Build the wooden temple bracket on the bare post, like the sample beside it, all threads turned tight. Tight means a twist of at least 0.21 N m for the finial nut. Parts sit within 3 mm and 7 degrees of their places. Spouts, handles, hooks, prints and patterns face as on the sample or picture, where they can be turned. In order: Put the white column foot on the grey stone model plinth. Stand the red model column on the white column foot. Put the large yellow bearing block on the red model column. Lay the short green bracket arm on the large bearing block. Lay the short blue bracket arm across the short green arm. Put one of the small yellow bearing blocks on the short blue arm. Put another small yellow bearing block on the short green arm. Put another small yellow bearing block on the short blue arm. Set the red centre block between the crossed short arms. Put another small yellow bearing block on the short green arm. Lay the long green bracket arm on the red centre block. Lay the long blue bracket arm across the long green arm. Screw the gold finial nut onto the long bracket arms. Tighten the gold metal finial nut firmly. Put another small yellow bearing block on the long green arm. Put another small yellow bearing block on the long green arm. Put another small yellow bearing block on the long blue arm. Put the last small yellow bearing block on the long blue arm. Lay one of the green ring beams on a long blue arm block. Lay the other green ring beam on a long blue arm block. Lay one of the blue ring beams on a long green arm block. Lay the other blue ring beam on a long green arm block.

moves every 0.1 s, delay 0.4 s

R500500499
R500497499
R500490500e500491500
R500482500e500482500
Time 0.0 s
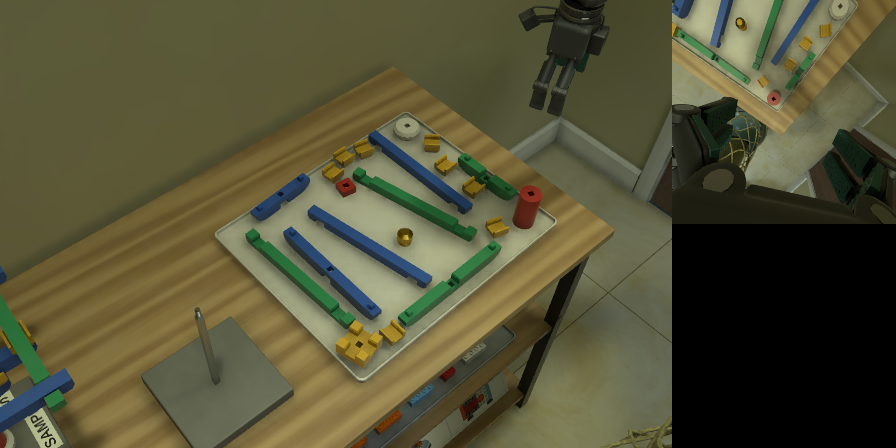C551 R593712497500600500548500588112e705629535

R500476499e500477500
R500473498e500476499
R499474499e500476499
R500478500e500478500
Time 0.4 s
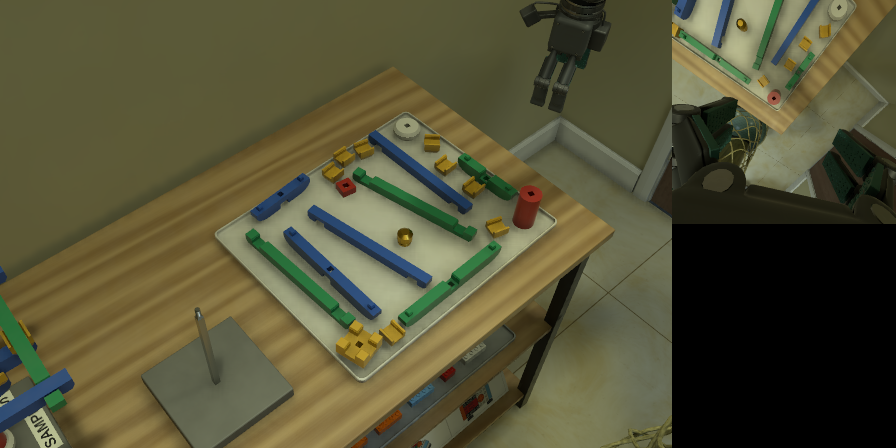C551 R593708497500600500548500588112e705627535

R500483500e499480501
R500491499e498486501
hold
hold
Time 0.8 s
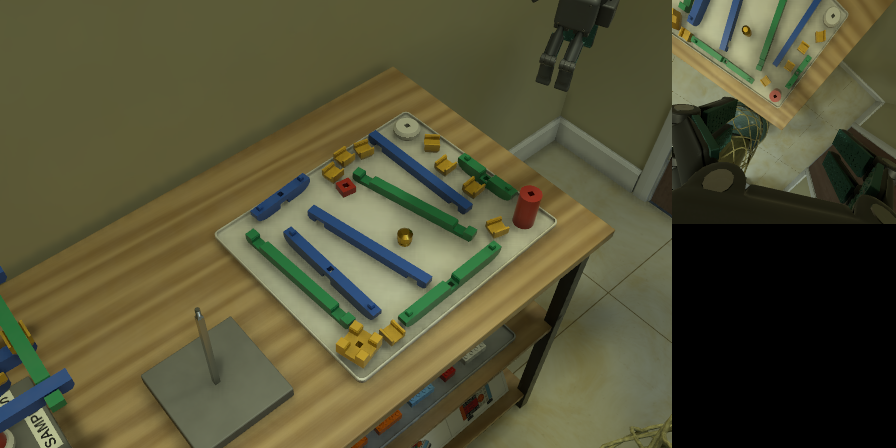C551 R593697497500600500548500588112e705617534

hold
hold
hold
B505500505
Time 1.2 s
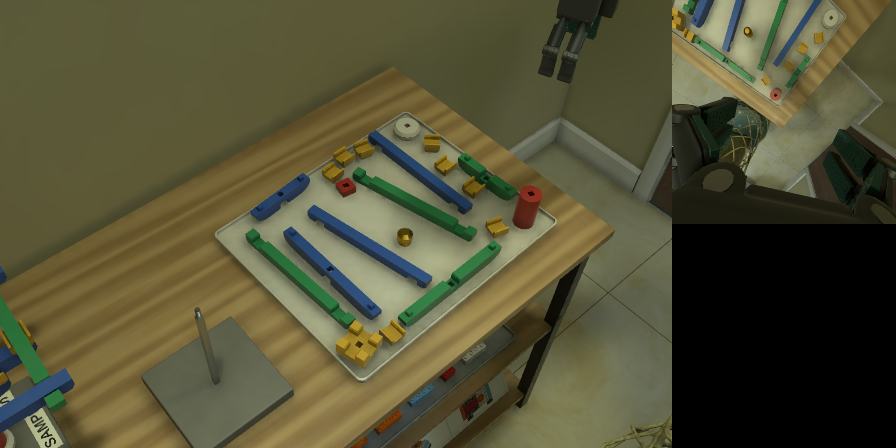C551 R593694497501600500548499588112e705611535

B518500518
B534501532
R492502501 B544502542
R493502500 B545502544
B538501536
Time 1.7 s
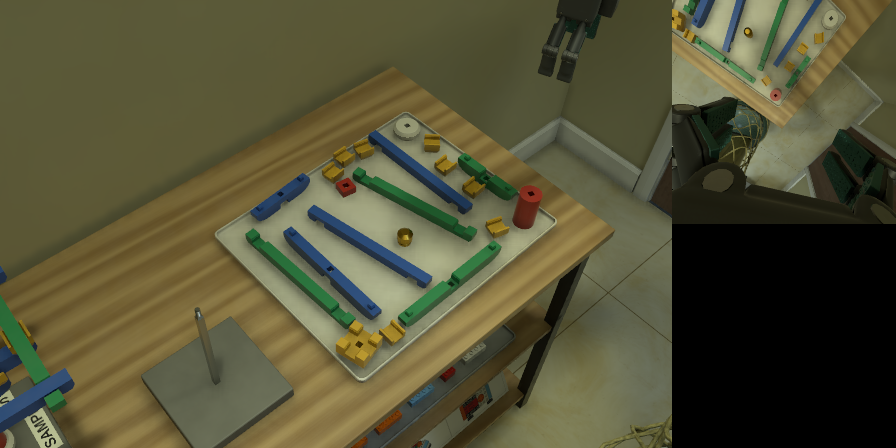C551 R593694497500600500548500588112e703611535

B526501523
hold
R504498500
hold
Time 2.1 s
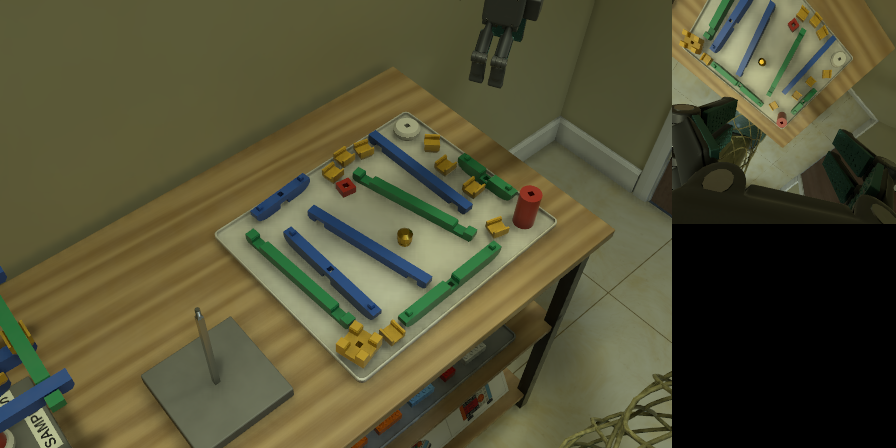C551 R561695494501600500537500593112e668611544

hold
hold
hold
hold
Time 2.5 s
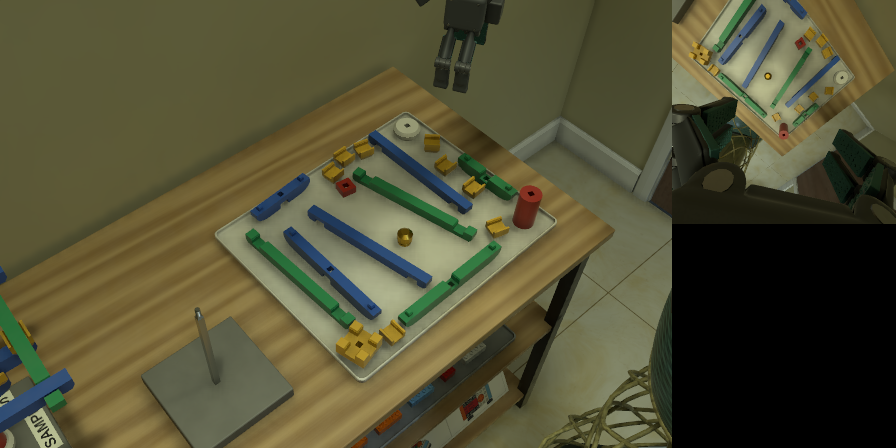C551 R551694492501600500533499594112e655611546

hold
hold
hold
hold
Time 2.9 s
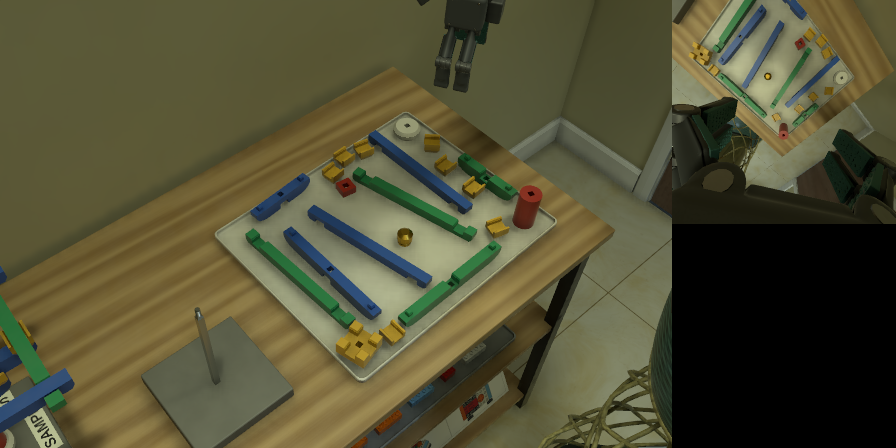C551 R551694492501600500533500594112e655611547

R499500500
R497502501500499501500
R495505503499498501500e499508504
R493507505499498502500e499512506
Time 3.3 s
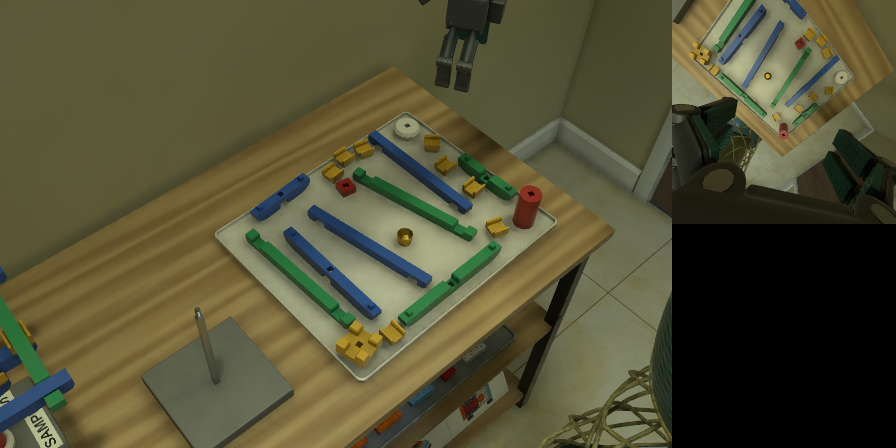C551 R551694492500600500533500594112e655611547

R491509508498498502500e499514507
R489511510498497502500e498516508
R488513511499496503500e499519509
R487516513499496504500e500522509
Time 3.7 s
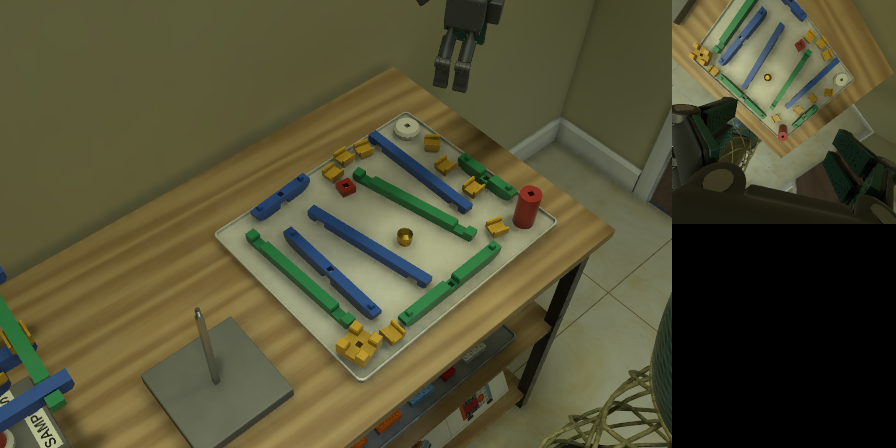C551 R550695493500600500532500595112e655613547

R487518516498496504500e501524510
R486519518498496505500e502526510
R487522521499496505500e504527510
R488524523500496505500e504528509
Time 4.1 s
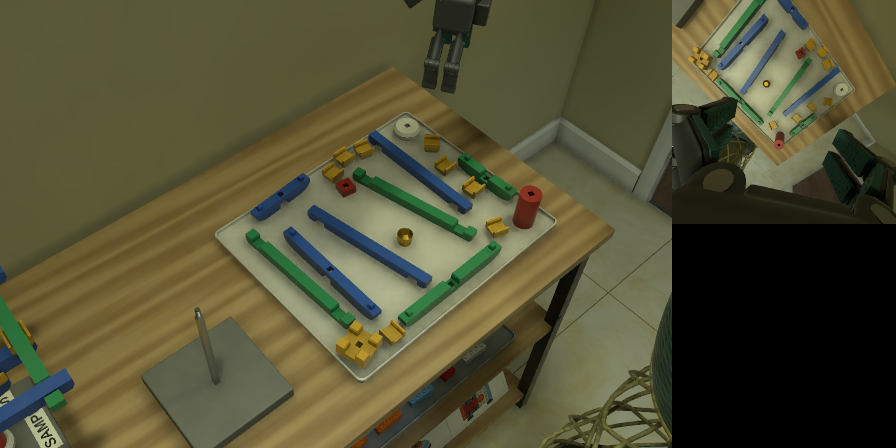C551 R546699496497600497528503596112e654619551

R489525525500496505500e506529509
R491526526500496505500e507530508
R493527529500497505500e511531508
R495528530501497505500e510529506
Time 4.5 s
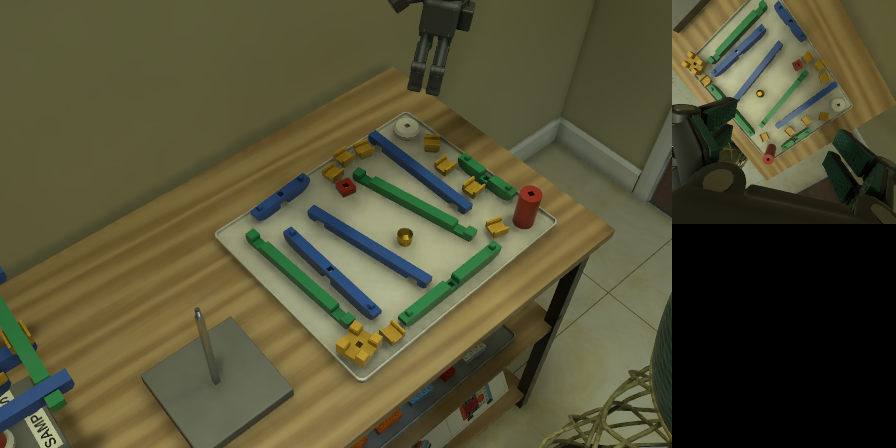C551 R539709505490599494521508598112e654630555

R498528531502497504500e511526505
R500528531502498504500e513525504
R502527532503498503500e515525504
R505527531503498503500e515523503
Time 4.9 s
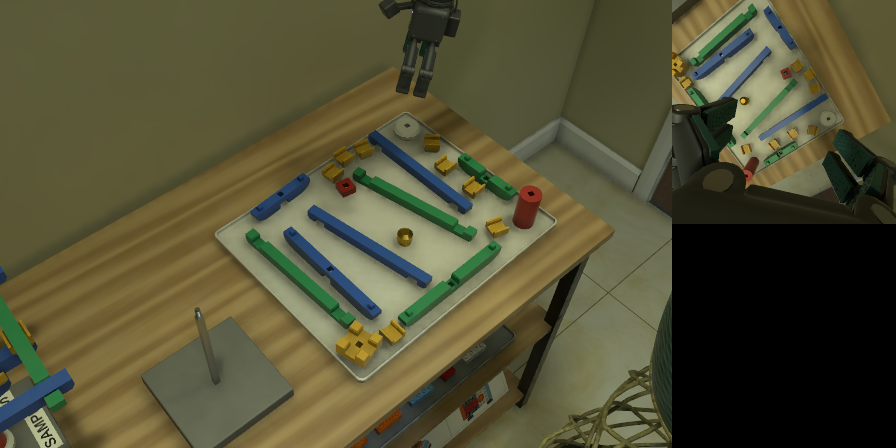C551 R535720517484598493514510598112e657643558

R506525530503498502500e515519502
R508523528503499502500e515517501
R508521525503499502500e512514500
R508518523503499501500e511510500
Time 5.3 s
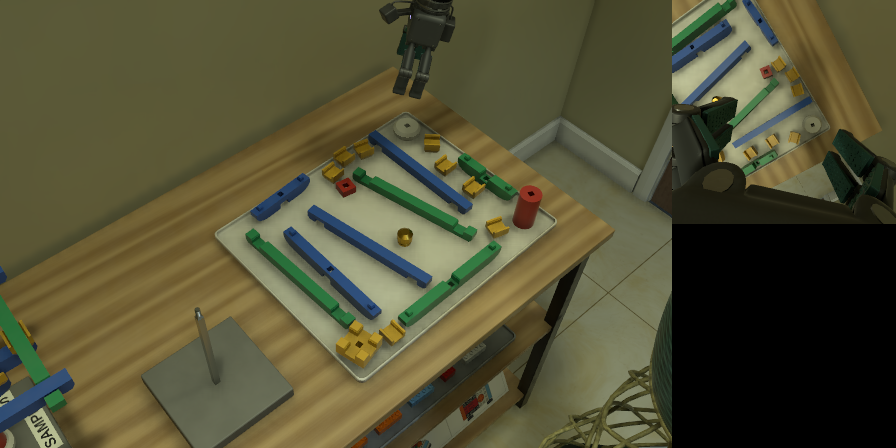C551 R535731529480598494510508599112e662654560

R508515520503499501500e511512500
R507512516503499501500
R507510512
R504506508502500500500
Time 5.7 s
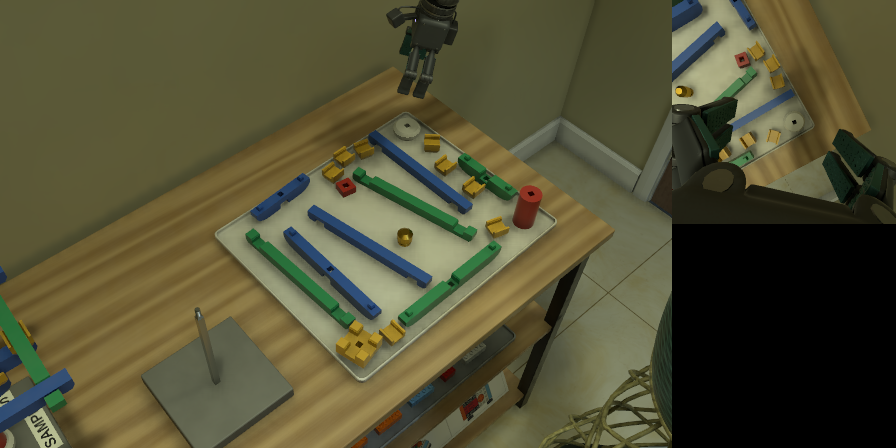C551 R538743543477597497507504600112e668661561

R502503504
hold
hold
hold
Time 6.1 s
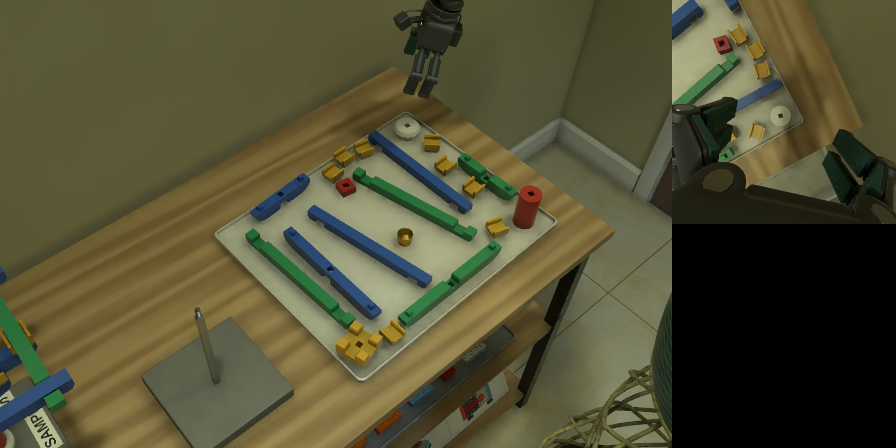C551 R541749551476597500506501600112e672665561

hold
hold
R500498498
hold
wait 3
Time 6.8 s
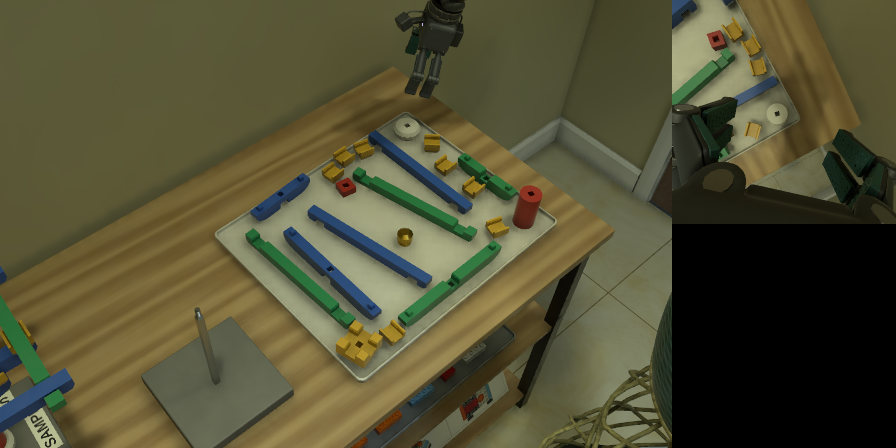C551 R542750552476597501506500600112e673665561

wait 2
R499503499500499503460
R498506499500499506460
R497511498501498509460
R497515498501498512462
R496518497501497515500
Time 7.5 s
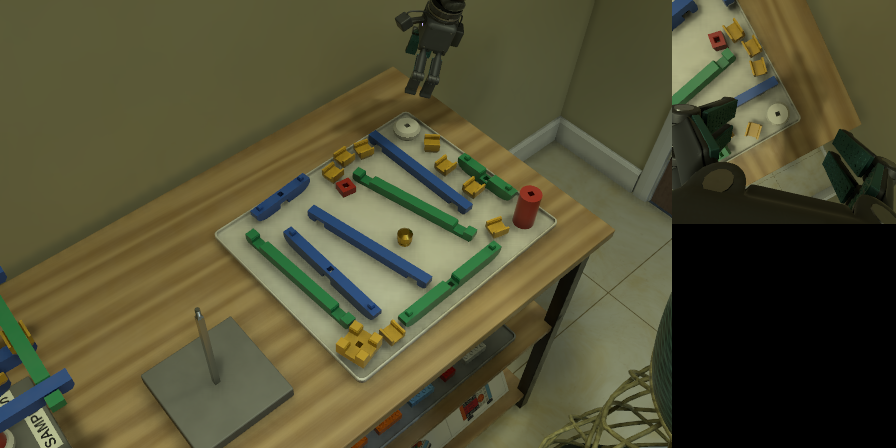C551 R541750552475597501506500600112e673665561

R496518497500497517500
R496519497500497517500
R496518497500497516500
R496518497500497515500
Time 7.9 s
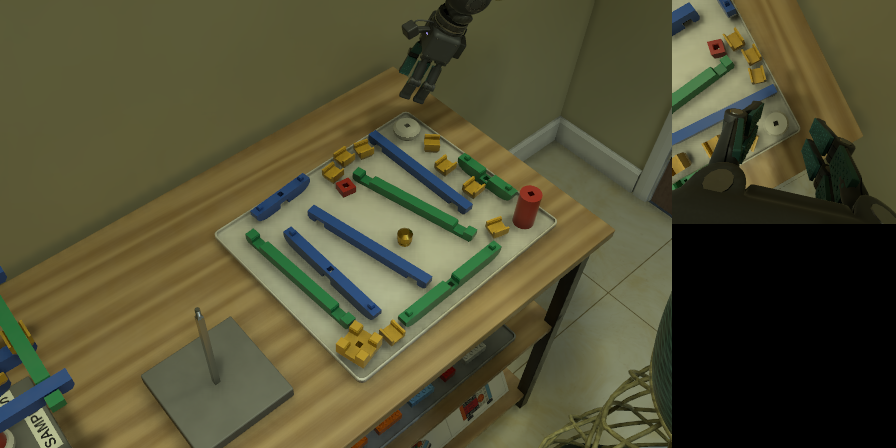C551 R540755551461592501503500600063e677668560

R497515498500497513500
R499513498500498509500
R500511498
R500508498500500502500
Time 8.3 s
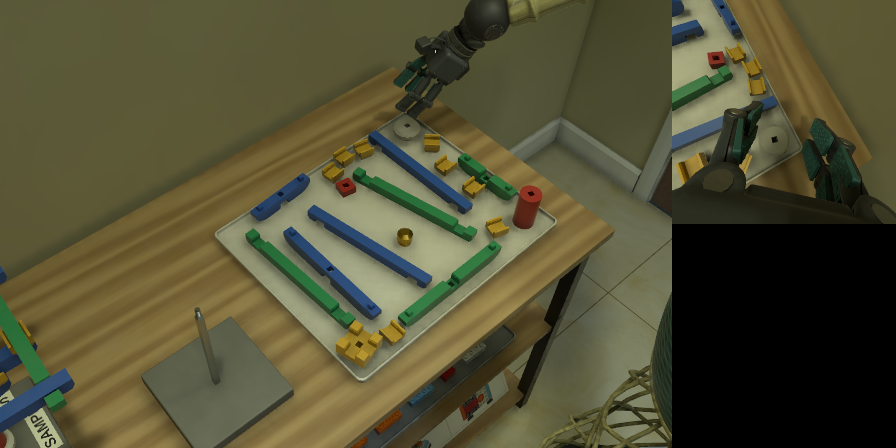C551 R538762550443582499499500600063e684672559

R499503499
hold
R500500500
hold
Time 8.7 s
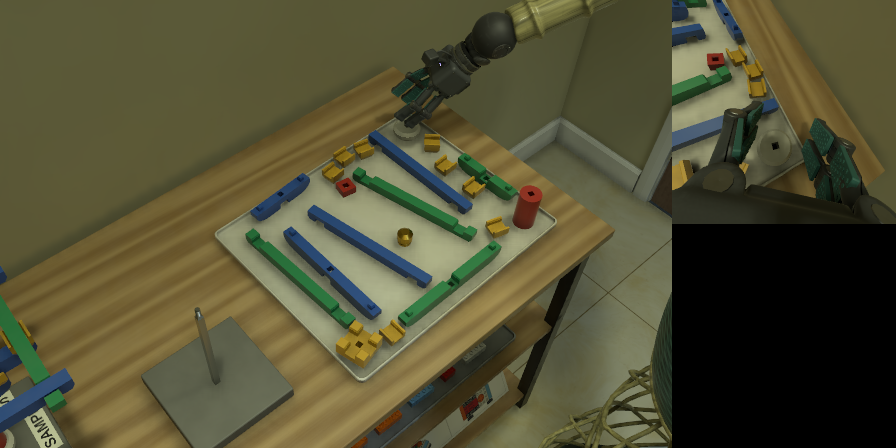C551 R537769550432574497496500600063e685673559

hold
hold
R500506499
R500514498
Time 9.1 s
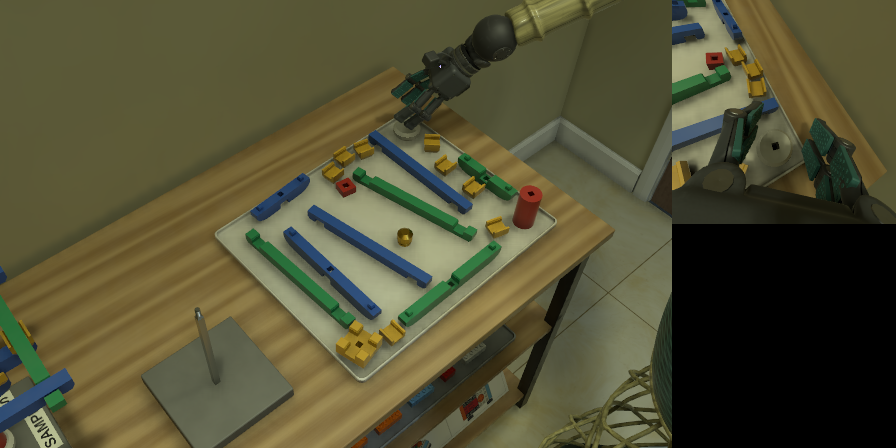C551 R537770550432573497496500600063e684673559

R500520499
R500521499
R500516499
R500511499
R500505500
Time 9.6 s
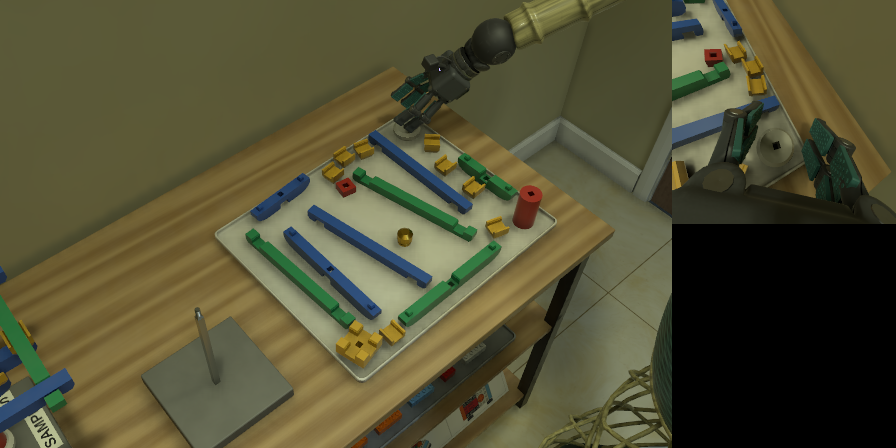C551 R537773550432573497496500600063e683673559

hold
hold
R500499499500500500485
hold
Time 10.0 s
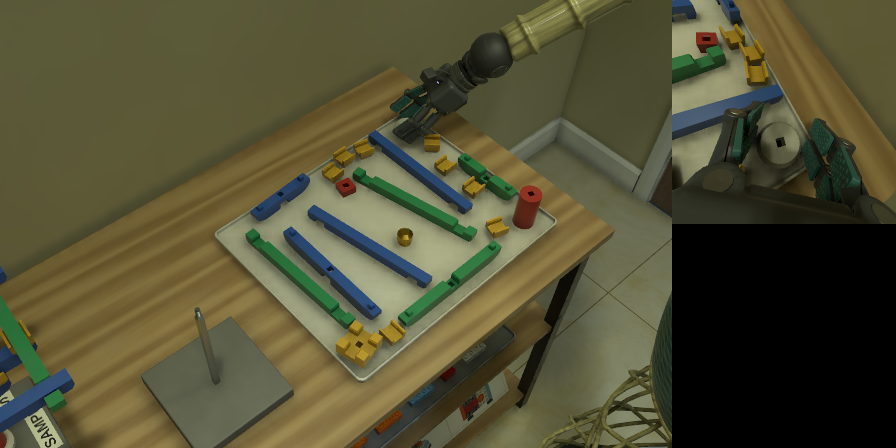C551 R537780550432573497496500600063e679674560

hold
hold
hold
hold
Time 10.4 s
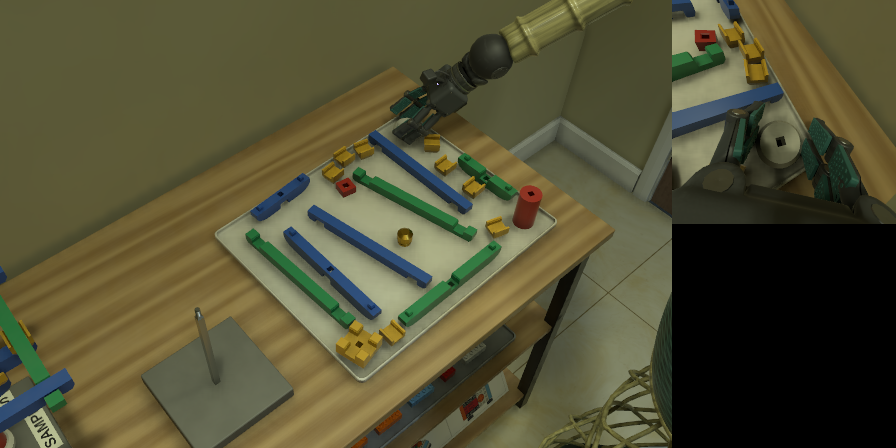C551 R537780550432573497496500600057e679674560

R499490498
R498481496
R493474489
R486473480
R478476472500499499500e486497501
R473480465500498500500e477497504
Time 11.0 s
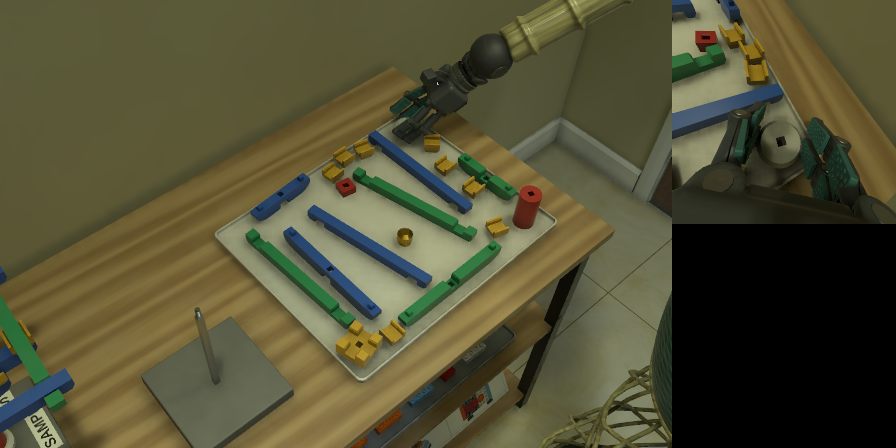C551 R537780550432573497496500600056e679674560

R471481461e470496504
R470480460500499500500e467495504
R470480460500498500500
R470480460
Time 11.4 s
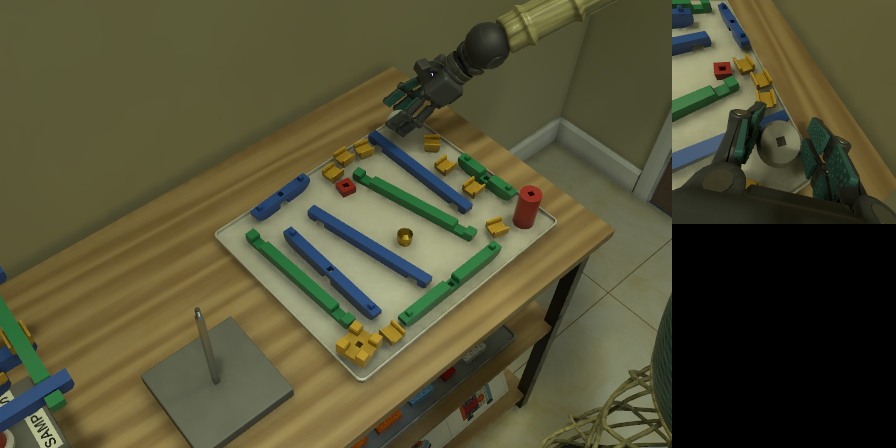C551 R532768542432573497496500600056e678672560

R470481460500499500500
R470480460500499500500
R470480460500498500500
R470480459
